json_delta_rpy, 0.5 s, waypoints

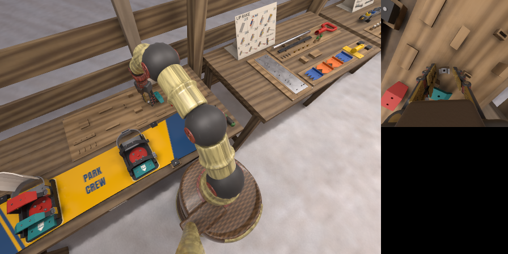R 724 -7 31, 0 0 -100, 85 52 0, 46. Base. Camera 33 153 865, 38 -28 -88, -59 -81 0

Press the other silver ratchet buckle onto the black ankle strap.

{"arm": {"position": {"x": -0.4, "y": -0.7, "z": -4.2}, "rotation": {"roll": -0.2, "pitch": -0.3, "yaw": 0.0}, "grip": 0.05}, "base": {"forward": -0.1, "left": -0.1, "turn_left": 0.0}}
